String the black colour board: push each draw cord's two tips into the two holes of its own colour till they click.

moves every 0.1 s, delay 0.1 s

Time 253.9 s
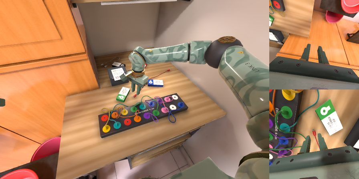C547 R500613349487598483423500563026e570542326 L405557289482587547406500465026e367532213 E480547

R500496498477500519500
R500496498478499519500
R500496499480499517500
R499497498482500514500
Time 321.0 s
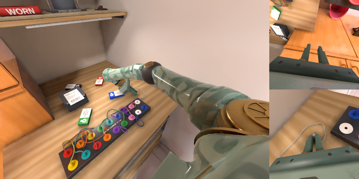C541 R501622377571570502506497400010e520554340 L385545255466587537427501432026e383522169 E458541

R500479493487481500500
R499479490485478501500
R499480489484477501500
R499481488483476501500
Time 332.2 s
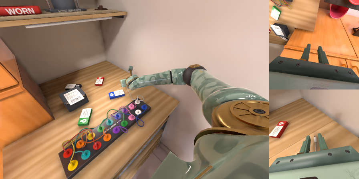C541 R481616405468555578593500537026e563561342 L385545255466586537427501432026e383522169 E458541

hold
hold
hold
R500506501
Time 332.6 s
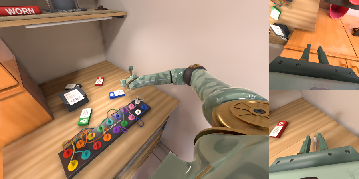C541 R480616405468555578593500537026e563561342 L385545255466586537427501432026e383522169 E458541

R499511502501500499500
R499513501
R499511500
R500508499
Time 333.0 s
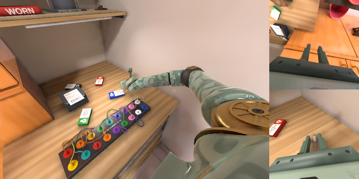C541 R480621406469554578593499537026e561563341 L385545255466586537427501432026e383522169 E458541

R500505499
hold
hold
R501501500500500500474
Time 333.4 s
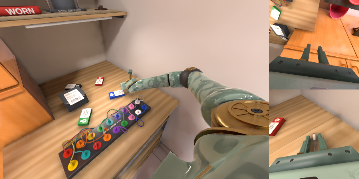C541 R480622405469554578593499537026e560564341 L385545255466586537427501432026e383522170 E458541

hold
hold
R501500500
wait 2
R502491498500499501500
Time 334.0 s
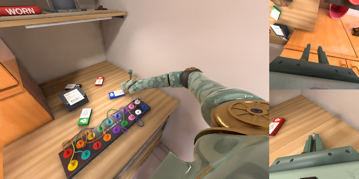C541 R480622405469554578593499537011e560564341 L385545255466586537427501432026e383522170 E458541

R503480494
R504468488498500498500e511481502
R505464481495501493500
R509465471492500487500
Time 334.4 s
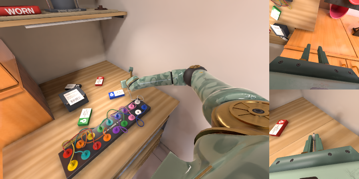C541 R481613402469556577593499538011e565558342 L385545255466586537427501432026e383522169 E458541

R512470462489497482500
R514477458487494478500
R515484456486491476500
R514491457486489475500
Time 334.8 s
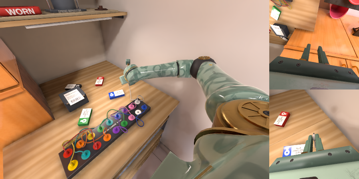C541 R486602386482573566587481545011e567550343 L385545255466586537427501432026e383522170 E458541

R513495459486487476500
R511498462486485476500
R511499464486484476500
R511500465486483477500
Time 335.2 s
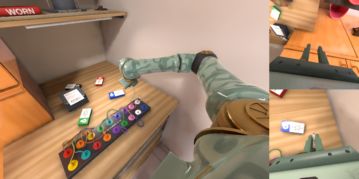C541 R492600370498587548566464567011e564546344 L385545255466586537427501432026e383522170 E458541

R510500467487483479500e486489504
R509500469487482479500
R509500470486481479500
R509501472486481480500
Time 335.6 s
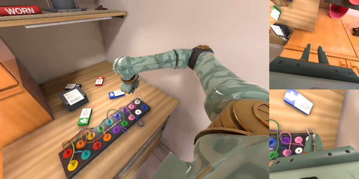C541 R496600356515593534534463586011e559541345 L385545255466586537427501432026e383522169 E458541

R509502472487481481500
R508503473487481482500
R507504474486481482500
R508506475486481483500
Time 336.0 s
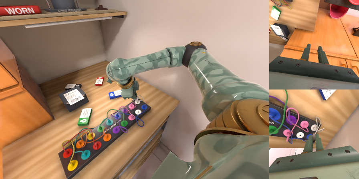C541 R500601344533592523499476597011e551539346 L385545255466586537427501432026e383522169 E458541

R508508476487483485500
R506512481490489488500
R504516486493494490500
R503516492495497493500
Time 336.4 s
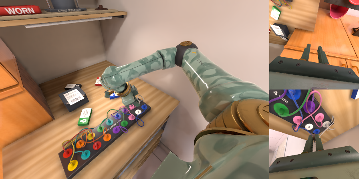C541 R503605335547587516475495597011e544541346 L385545255466586537427501432026e383522170 E458541

R501513497497500496500
hold
R500502500
R500500500
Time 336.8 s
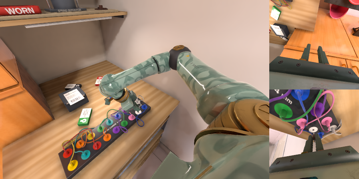C541 R503610334552584514474500597011e542543346 L385545255466586537427501432026e383522169 E458541

hold
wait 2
R500503500499500500500
R499507500498500500500
R499507500498500500500
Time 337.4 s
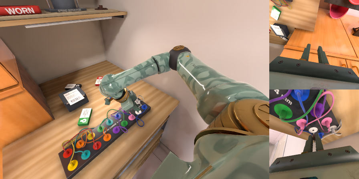C541 R503611334552585513474501597011e542545346 L385545255466586537427501432026e383522170 E458541

R499505499
R500503499
R501503499
R501505500
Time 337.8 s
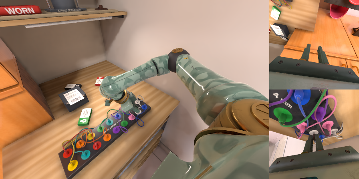C541 R503613334552585512474502597011e542546346 L385545255466586537427501432026e383522170 E458541

R501507500
R502507500
R502509500499500501500
R502510500
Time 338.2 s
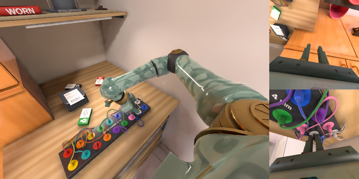C541 R503614335552585512474502596011e541547346 L385545255466586537427501432026e383522170 E458541

R503511500
hold
hold
R502504500
